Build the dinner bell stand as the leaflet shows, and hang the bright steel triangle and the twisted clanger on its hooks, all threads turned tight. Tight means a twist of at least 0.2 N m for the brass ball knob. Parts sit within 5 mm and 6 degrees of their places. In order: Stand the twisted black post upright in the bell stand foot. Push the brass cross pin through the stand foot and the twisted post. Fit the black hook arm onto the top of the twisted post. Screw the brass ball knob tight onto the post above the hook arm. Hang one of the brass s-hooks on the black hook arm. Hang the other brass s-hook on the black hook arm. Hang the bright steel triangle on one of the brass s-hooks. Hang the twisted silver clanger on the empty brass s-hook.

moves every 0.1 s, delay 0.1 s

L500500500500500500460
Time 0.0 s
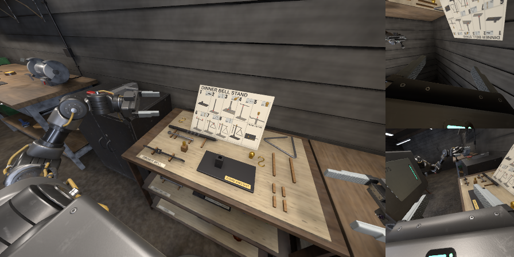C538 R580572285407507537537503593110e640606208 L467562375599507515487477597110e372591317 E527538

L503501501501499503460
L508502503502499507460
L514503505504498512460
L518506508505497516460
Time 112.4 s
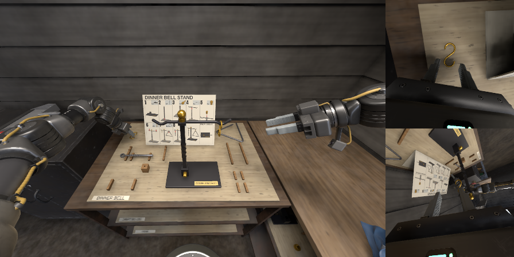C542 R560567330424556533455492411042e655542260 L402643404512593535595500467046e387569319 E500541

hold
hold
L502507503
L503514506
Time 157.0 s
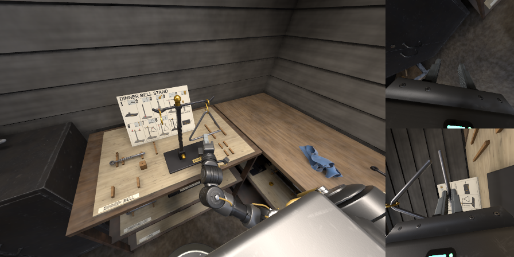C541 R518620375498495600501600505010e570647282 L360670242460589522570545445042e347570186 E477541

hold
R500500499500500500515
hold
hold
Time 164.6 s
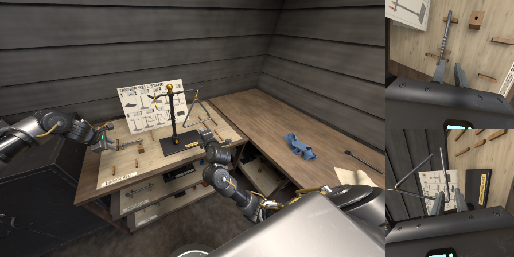C542 R513617380477528593526594478025e566644292 L397632372508589545535540415023e374566283 E477541

L508524526
L503522516501500500500
L501515507
L499507502
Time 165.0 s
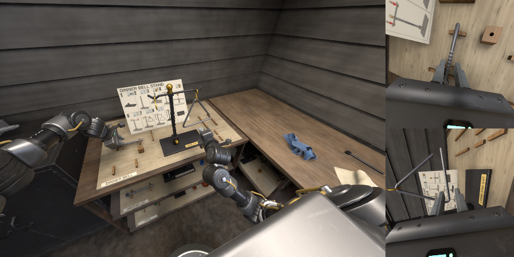C542 R513617380477528593526594478025e566644291 L401639384509588546534541415023e387569292 E477541

hold
hold
hold
L502507504
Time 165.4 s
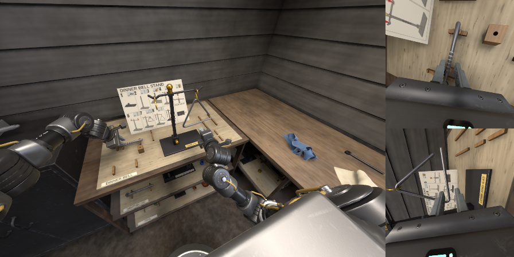C541 R513617380477528593526594478025e566644292 L401641385509588546534541415023e388570292 E477541

L504514508
L505518509
L502515508500500500500
L500509504
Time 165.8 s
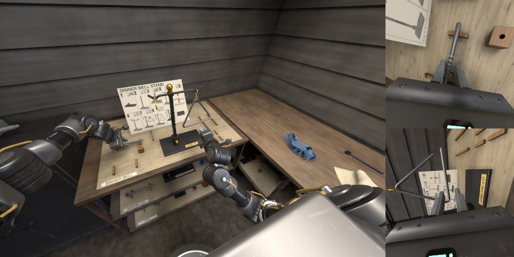C542 R513617380477528593526594478025e566644291 L402646387509588546534541415023e392572295 E477541

L500503502
L500500500
hold
hold
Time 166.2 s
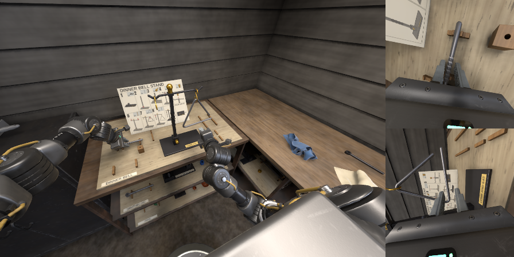C541 R513617380477528593526594478025e566644292 L402648388509588546534541415023e395573296 E477541

L500500500500500500477
hold
hold
hold
hold
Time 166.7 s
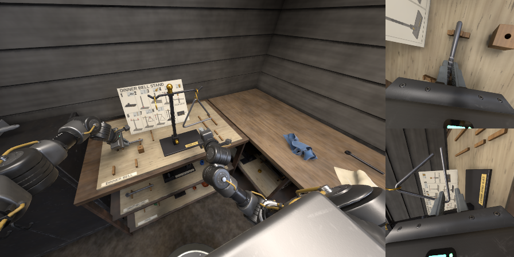C541 R513617380477528593526594478025e566644292 L402648388509588546534541415011e395573296 E477541

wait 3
L500487500
L500475501
L501467504502502501500
L502470506503504503500
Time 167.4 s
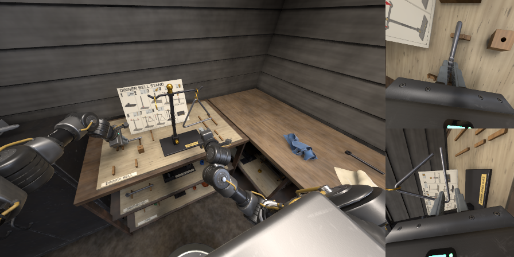C542 R513617380477528593526594478025e566644291 L402642388509588546534541415011e394571296 E477541

L504480514506508507500
L506491520509511510500
L508498524511512511500
L508498524512512512500
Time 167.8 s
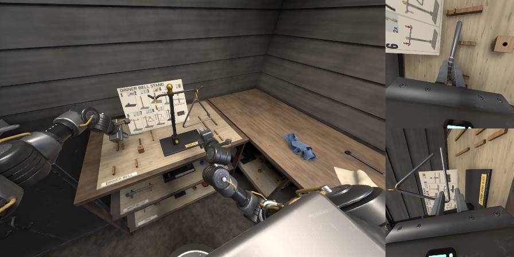C542 R513617380477528593526594478025e566644292 L404636394507584553520551416011e394567296 E477541

L509497523512512513500
L509495522512512513500
L509495521512512513500
L509494521512512514500
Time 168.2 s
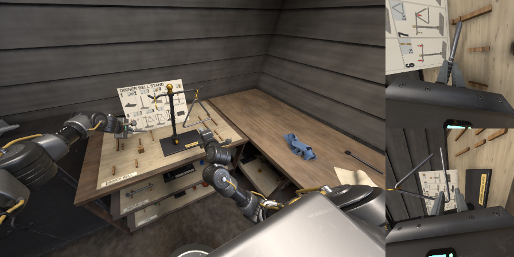C541 R513617380477528593526594478025e566644292 L408634403503576565497565424011e397569298 E477541

L510494520512511514500
L511492519511510514500
L510492517511510514500
L510490517511510515500
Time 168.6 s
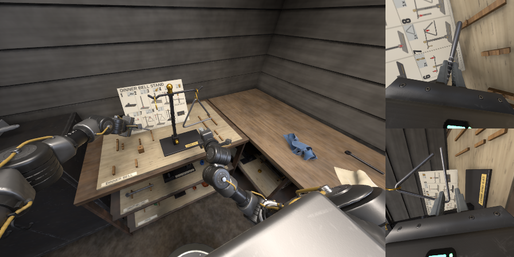C542 R513617380477528593526594478025e566644292 L412632411500565576473573438011e400570298 E477541

L511490516512509515500
L512489515512508515500
L512488513512508515500
L512487513511508516500
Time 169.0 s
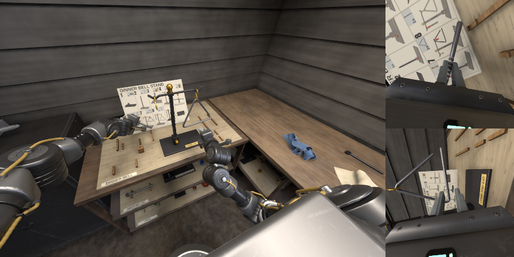C542 R513617380477528593526594478025e566644292 L416628417498552585451574454011e402572299 E477541

L512486511511508517500
L513485510512507516500
L513484509512506516500
L514485507512506516500
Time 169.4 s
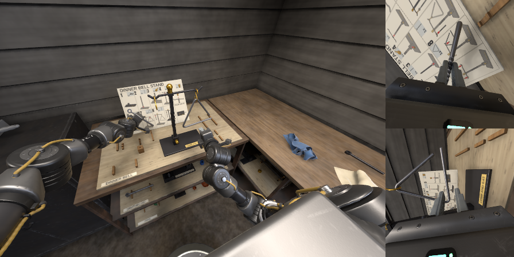C542 R513617380477528593526594478025e566644292 L421623422498537593431567471011e405573300 E477541

L514484506512505517500
L514483505512505517500e510498503
L514482503512504516500
L515481502512504517500
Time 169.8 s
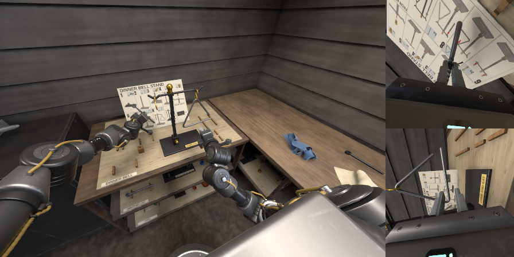C542 R513617380477528593526594478025e566644292 L427617424498521598416553487011e409573301 E477541

L515483500512503517500e506508499
L516481499512503517500e505512499
L514482496512502516500e503512499
L515480495513502516500e505510499
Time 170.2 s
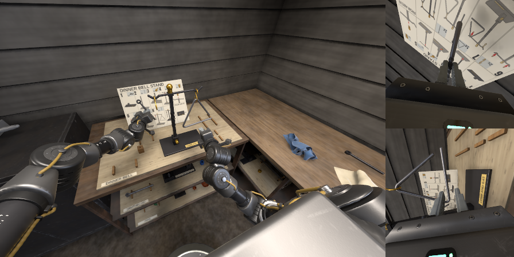C542 R513617380477528593526594478025e566644291 L432610424499505600406534497011e412575302 E477541

L516481493513501517500e506513499
L516480492513501517500e506514499
L516480490514500516500e508515498
L516480488514500516500e508515498
